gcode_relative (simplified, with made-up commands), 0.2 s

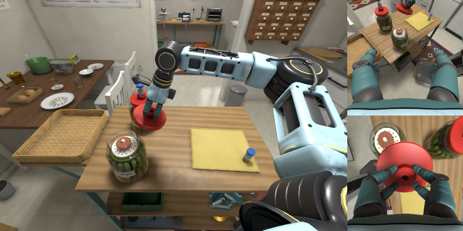R 522 -172 305, 22 23 -95, 77 -63 3, 26, tips 19 -21 130, 19 22 131, -19 18 130, -19 -17 130. L 405 285 426, 19 -77 -60, -96 -26 3, 112, tips 19 66 131, 19 -66 131, -19 -66 131, -19 66 131. Base. Head -31 41. Camera 127 -23 652, 64 -40 -66, -52 -86 1

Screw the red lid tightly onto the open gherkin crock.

T1 G91 G1 X2.7 Y23.0 Z-3.5 A-2.9 B1.5 C7.3 S11.6
T1 M100 (index) 1.0 0.0 -1.0
T1 M100 (middle) 1.0 0.1 -0.1
T1 M100 (ring) 0.5 0.0 -1.0
